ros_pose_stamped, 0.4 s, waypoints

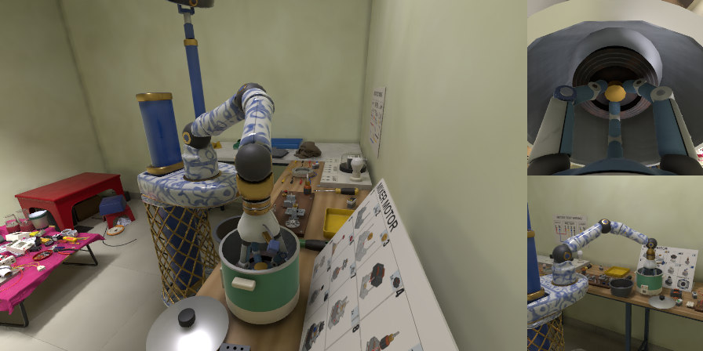R 535 -301 89, 0 1 -100, -94 -35 0, 27, tips 0 -21 146, 18 11 146, -20 10 146. Base. Camera 787 -667 467, -50 80 -33, 85 52 -5
pose: {position: {x: 0.5352, y: -0.3005, z: 0.0892}, orientation: {x: -0.823, y: 0.569, z: 0.004, w: 0.002}}
gripper: {position: 0.0270}
thumb: {thumb_x: 0.0000, thumb_y: -0.0211, thumb_z: 0.1456}
index: {index_x: 0.0180, index_y: 0.0112, index_z: 0.1462}
middle: {middle_x: -0.0196, middle_y: 0.0103, middle_z: 0.1459}
base: {forward: 0.0000, left: 0.0000, turn_left: 0.000}

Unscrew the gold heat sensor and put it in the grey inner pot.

pose: {position: {x: 0.5354, y: -0.3007, z: 0.0898}, orientation: {x: -0.984, y: 0.177, z: 0.002, w: 0.002}}
gripper: {position: 0.0120}
thumb: {thumb_x: 0.0000, thumb_y: -0.0137, thumb_z: 0.1428}
index: {index_x: 0.0063, index_y: 0.0039, index_z: 0.1405}
middle: {middle_x: -0.0072, middle_y: 0.0046, middle_z: 0.1403}
base: {forward: 0.0000, left: -0.0001, turn_left: 0.000}
